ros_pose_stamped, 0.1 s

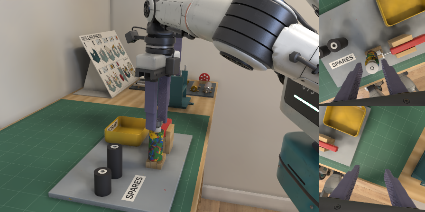R 378 -410 204, 0 0 -100, 0 -100 0, 60. L 437 -120 132, 0 0 -100, -48 -88 0, 46. Camera 450 551 393, -3 -95 -31, -100 1 4
right_pose: {position: {x: 0.3784, y: -0.4100, z: 0.2043}, orientation: {x: 1.000, y: 0.000, z: 0.001, w: 0.000}}
right_gripper: {position: 0.0596}
left_pose: {position: {x: 0.4371, y: -0.1198, z: 0.1325}, orientation: {x: -0.968, y: 0.250, z: 0.000, w: 0.000}}
left_gripper: {position: 0.0462}

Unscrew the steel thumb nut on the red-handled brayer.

right_pose: {position: {x: 0.3784, y: -0.4099, z: 0.2043}, orientation: {x: 1.000, y: -0.001, z: 0.000, w: 0.000}}
left_pose: {position: {x: 0.4371, y: -0.1197, z: 0.1275}, orientation: {x: -0.968, y: 0.250, z: 0.000, w: 0.000}}
